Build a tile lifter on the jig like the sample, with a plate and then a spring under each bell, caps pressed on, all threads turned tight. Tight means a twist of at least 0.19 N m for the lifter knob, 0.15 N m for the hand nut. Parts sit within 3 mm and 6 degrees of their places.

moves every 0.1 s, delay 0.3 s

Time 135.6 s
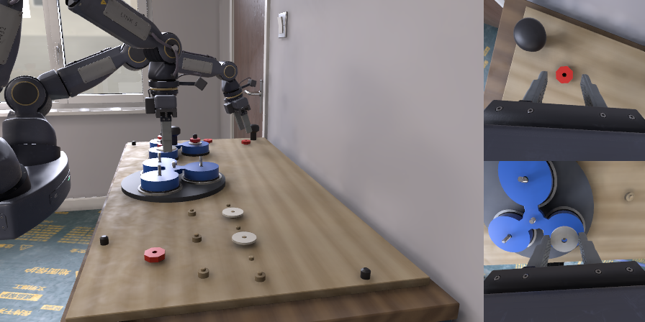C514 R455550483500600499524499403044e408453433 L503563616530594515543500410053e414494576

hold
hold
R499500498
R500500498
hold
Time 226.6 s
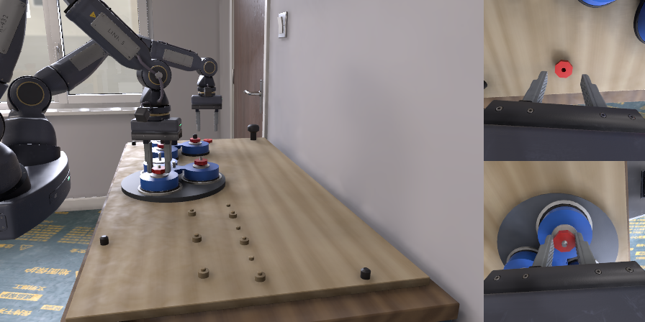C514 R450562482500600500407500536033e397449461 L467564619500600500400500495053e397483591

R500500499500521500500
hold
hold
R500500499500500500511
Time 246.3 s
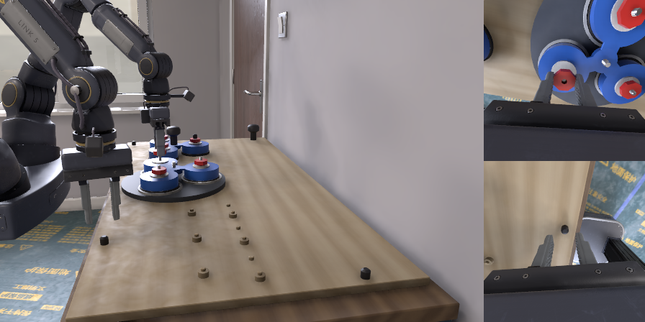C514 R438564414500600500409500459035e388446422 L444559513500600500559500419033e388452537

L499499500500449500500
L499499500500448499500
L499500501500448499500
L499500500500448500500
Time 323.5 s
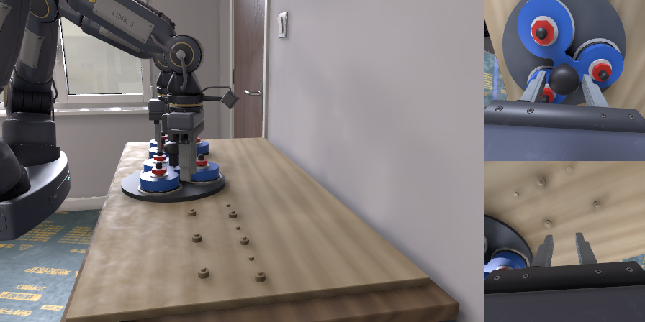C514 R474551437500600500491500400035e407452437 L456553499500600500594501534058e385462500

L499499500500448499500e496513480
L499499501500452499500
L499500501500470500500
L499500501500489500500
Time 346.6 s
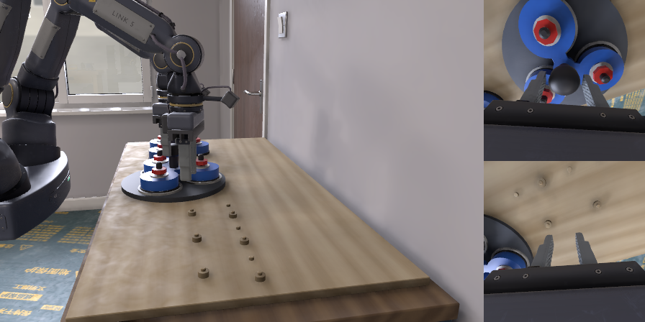C514 R474551438500600500491500400035e407452437 L456555499500600500500500400058e391457520

L499500501500444500500
L499500501500445500500
L498500501500445500500e494506477
L498499500500444500500
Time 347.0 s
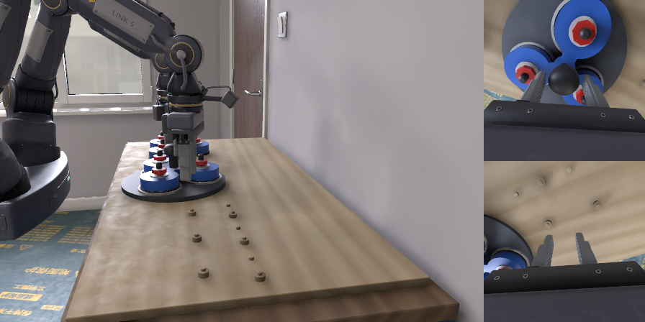C514 R474551438500600500491500400035e407452437 L456554499500600500574500433058e388458512

L499499500500445500500
L499499501500445499500
L499500501500444499500
L499500501500444500500
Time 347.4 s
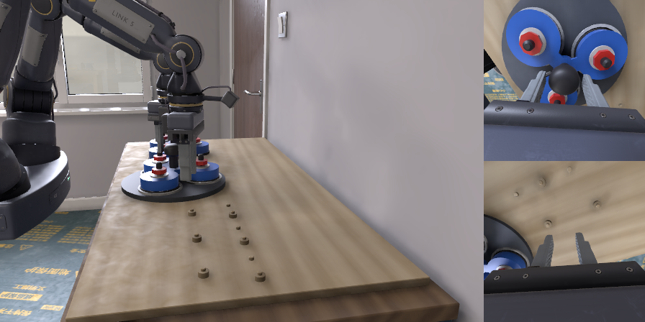C514 R474551437500600500491500400035e407451437 L456554499499600500600501500058e386461503

L499499501500445500500
L499499501500444500500e497515479
L498500500500449500500
L499500500500467500500
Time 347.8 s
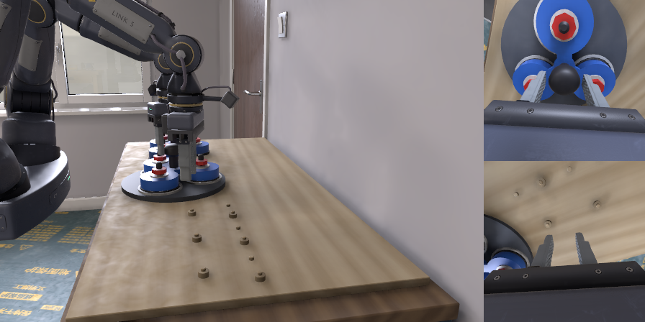C514 R474551437500600500491500400035e407451437 L456554499500600500559500581058e384465494

L499499501
hold
L499499501500500500460
L499499501500500500460
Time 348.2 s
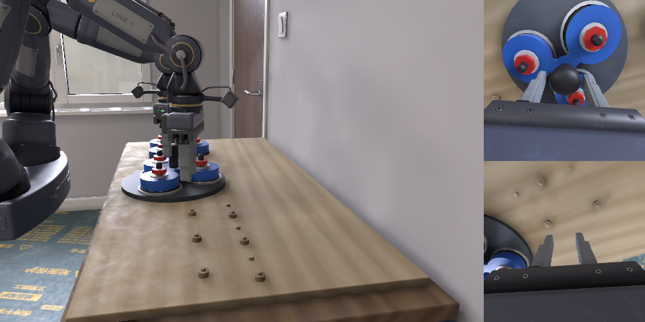C514 R474551437500600500491500400035e407452437 L456554499500600500524500597058e383469489

L499500501500500500460
hold
L499500501500500500460
L499500501500500500490
L498500501500504500490
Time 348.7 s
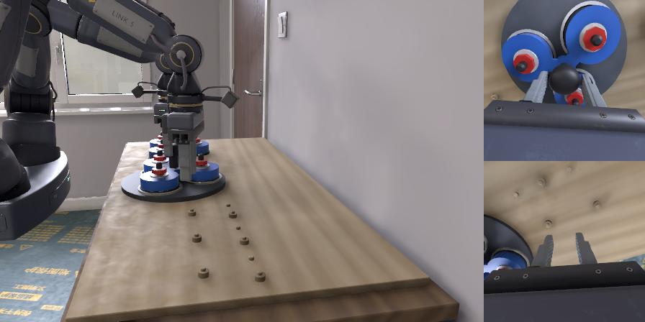C514 R474551437500600500491500400035e407452437 L456554499500600500523500597047e383469489

L498500501500523500490
L499500501500543500500
L499500501500552500500
L499500501500554500500
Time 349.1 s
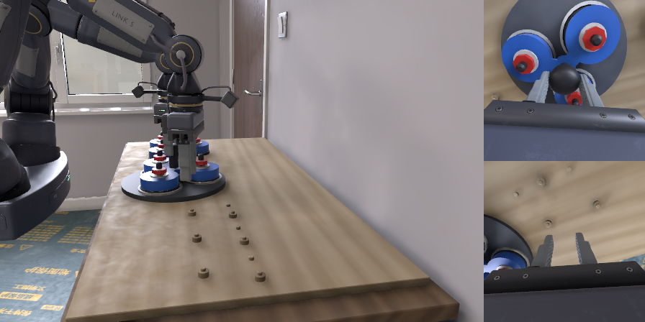C514 R474551437500600500491500400035e407452437 L456554499500600500530500595047e383467491

L499500501500554500500e504491517
L499500501500555500500
L499500501499555500500
L499500501499554500500
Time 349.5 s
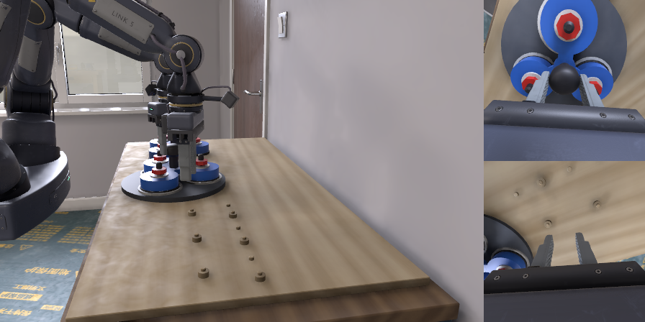C514 R474551437500600500491500400035e407452437 L456554499500600500592500539047e385463498

L499500501500555500500
L499500501500554500500
L499500501500553500500e507496518
L499500501500554500500
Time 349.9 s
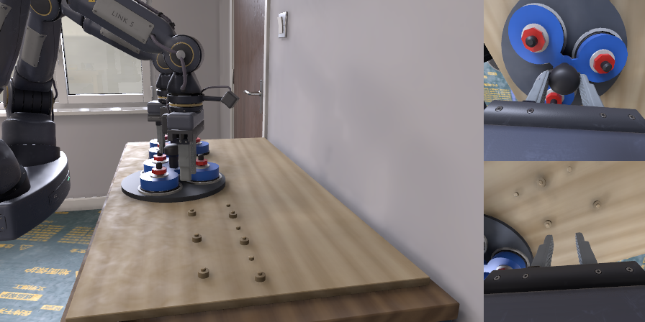C514 R474551438500600500491500400035e407452437 L456554499500600500591500459047e387459507

L500500501500555500500
L500500501500555500500
L500499501500554500500
L500499501500554500500e507500516
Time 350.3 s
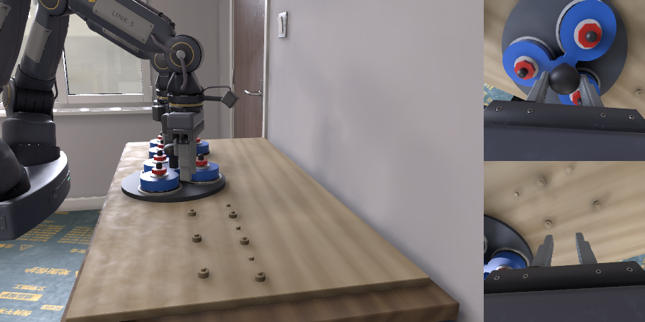C514 R474551437500600500491500400035e407452437 L456555499500600500543500410047e389457516

L500499501500555500500
L500499500500554500500
L500499500500554500500
L500499500500554500500
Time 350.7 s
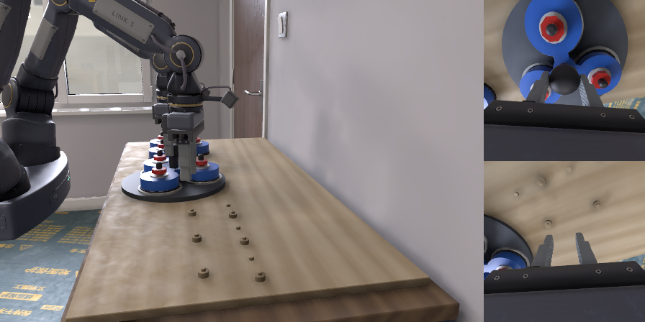C514 R474551438500600500491500400035e407452437 L456555499500600500464500407047e392456524

L500499500500554500500
L499499500500553500500
L499499500500554500500
L499499500500555500500e507504513
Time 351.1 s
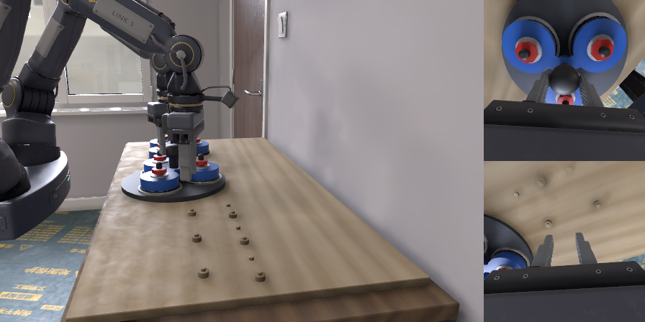C514 R474551438500600500491500400035e407452437 L456555499500600500407500462047e396457532

L499499500499555500500
L499499500500554500500
L499499500500554500500
L499499500500553500500
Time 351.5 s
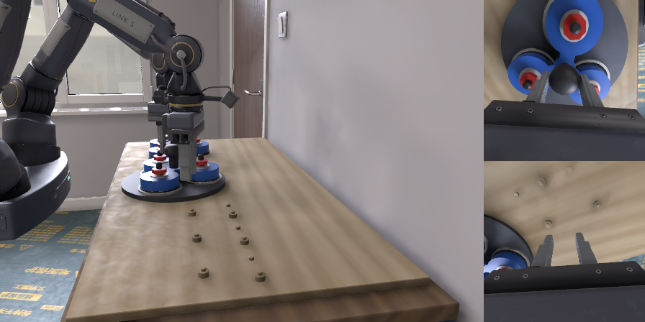C514 R474551438500600500491500400035e407451437 L456555499500600500409500541047e398459538

L499499500500555500500
L498499500500554500500
L498499500500554500500
L498499500500551501500e506508509
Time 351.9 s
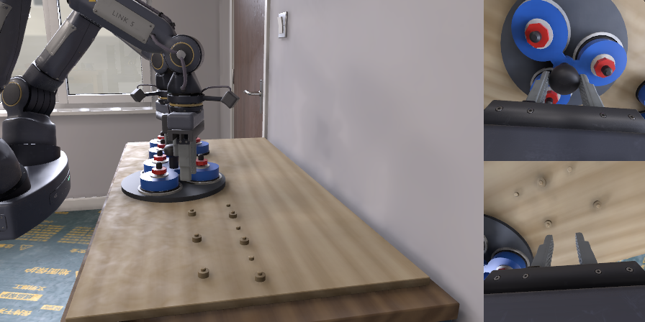C514 R474551438500600500491500400035e407451437 L456555499500600500467500594047e401462545

L498499501500533500500
L499499501500514500490
L499499501500504500490
L499499501500502500490
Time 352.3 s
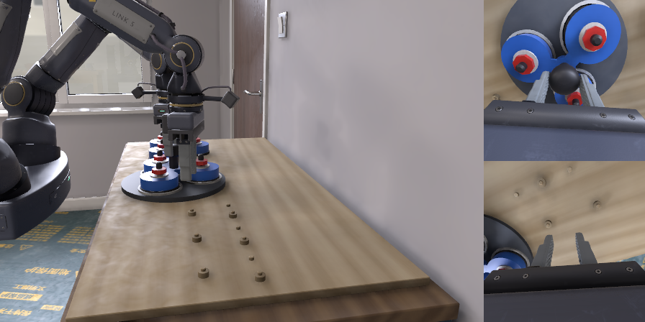C514 R474551438500600500491500400035e407452437 L456555499500600500538500592047e403464549

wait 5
L499499500500502500511
hold
hold
hold
hold
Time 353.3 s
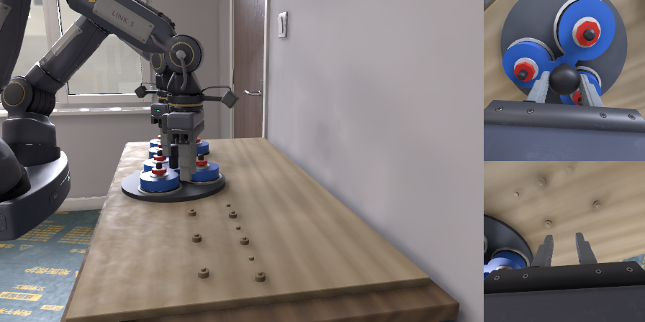C514 R474551438500600500491500400035e407452437 L456555499500600500542500591046e404465549

hold
L499495501
L499486501
L497476503500498500500
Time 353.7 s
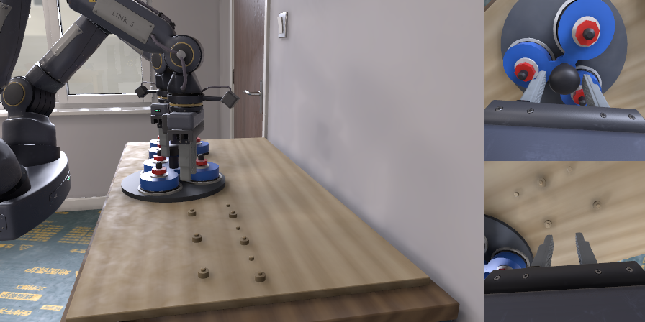C514 R474551438500600500491500400035e407452437 L456555499500600500544500590057e404465549

L493469506500495500500
L488471510500491500513
L484481515500487500500
L481490519500484500500
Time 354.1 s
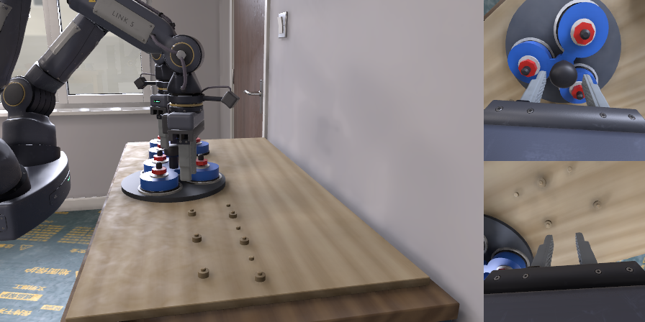C514 R474551438500600500491500400035e407452437 L455546501500600500541500591057e400461550

L480494520500483500500
L480495519500483500500
L481495519500483500500
L482495518500484500500
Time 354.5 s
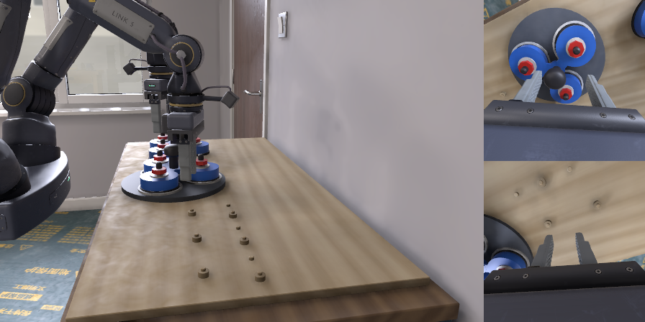C514 R474551438500600500491500400035e407452437 L448540508500600500520500598070e390455555

L483495517500485500500
L485496514500487500500
L488496511500490500500
L491497507500494500500
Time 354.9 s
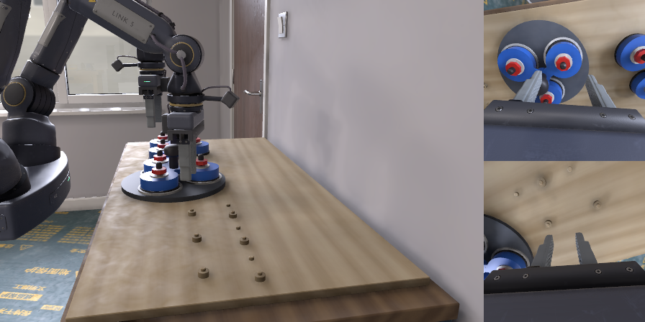C514 R474551438500600500491500400035e407452437 L440538515500600500495500600070e381451559

L496499503
hold
hold
hold
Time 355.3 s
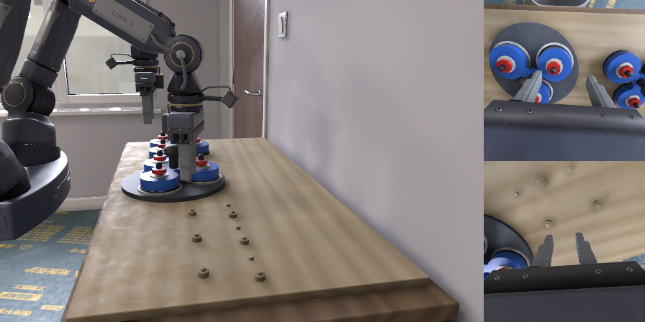C514 R474551438500600500491500400035e407452437 L437537518500600500486500599070e377449561

hold
hold
hold
hold
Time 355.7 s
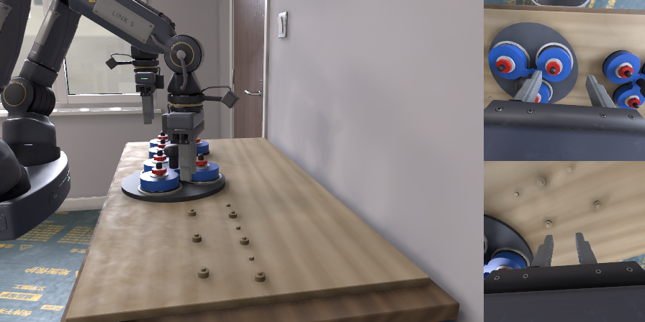C514 R474551438500600500491500400035e407452437 L437537518500600500486500599070e377449561

hold
hold
hold
hold
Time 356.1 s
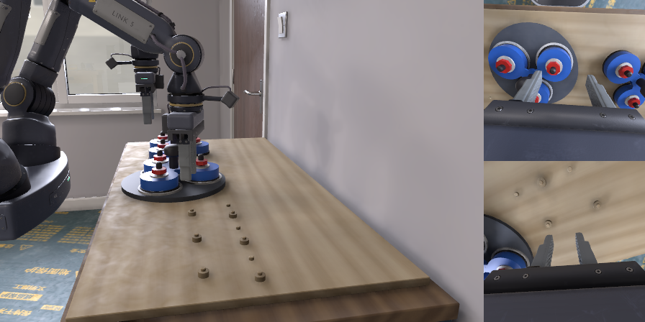C514 R474551438500600500491500400035e407452437 L437537518500600500486500599070e377450561

done
